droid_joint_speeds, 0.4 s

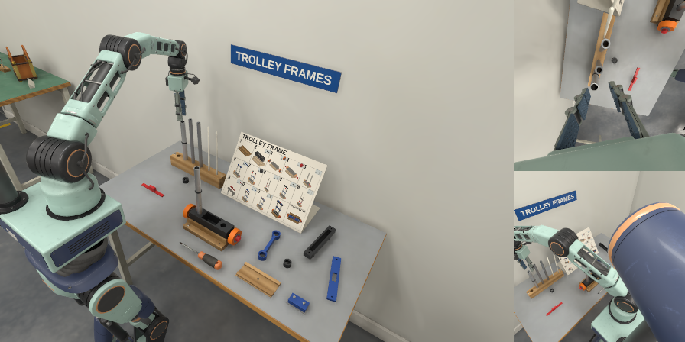R joints -17 54 3 54 -2 73 80, 649 206 318, -1 0 -100, -87 -49 2, 45. Torso joints 436. Base. Camera -261 -759 974, 69 41 -60, 55 -83 6

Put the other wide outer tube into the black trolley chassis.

[-0.03, 0.16, 0.00, -0.21, 0.00, 0.06, 0.01, 0.67, 0.000, 0.000, 0.000, 0.000]
